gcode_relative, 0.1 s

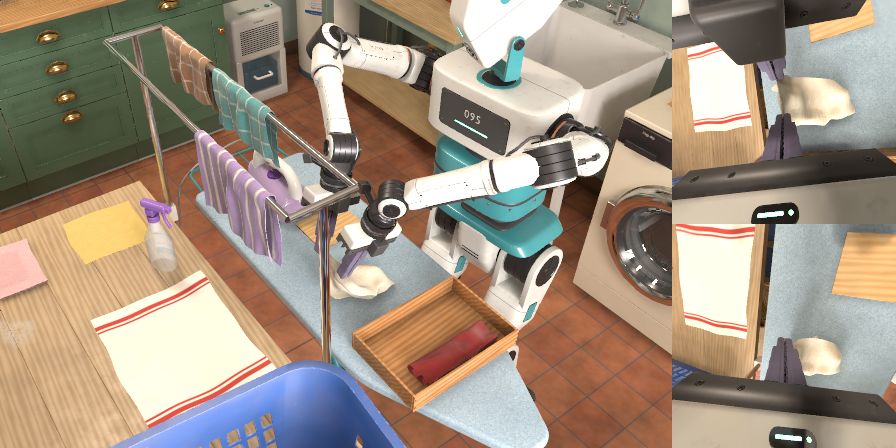R 544 -75 1014, 22 -2 -98, -97 8 -22, 2. L 551 15 1009, 18 -35 -92, -97 9 -22, 2. Base. Camera 1276 843 2102, -49 -58 -66, -76 65 -1

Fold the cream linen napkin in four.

T1 G91 G1 X0.8 Y0.5 Z-0.1 A0.0 B0.0 C0.0 S3.1
T2 G91 G1 X0.4 Y0.8 Z-0.5 A0.0 B0.0 C0.0 S3.1
